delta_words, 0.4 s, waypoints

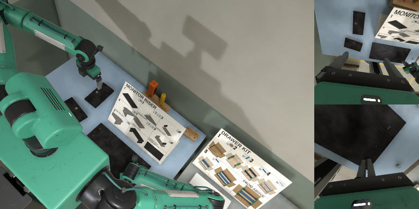R 43 1337 269, 0 100 0, 100 0 6, 6. L -185 999 676, 0 100 0, 77 0 -64, 110. Base. Camera 1378, 12 86 49, 99 -14 0

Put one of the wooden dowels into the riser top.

R down 9 tipaway 0 close 6 L right 0 B500500500
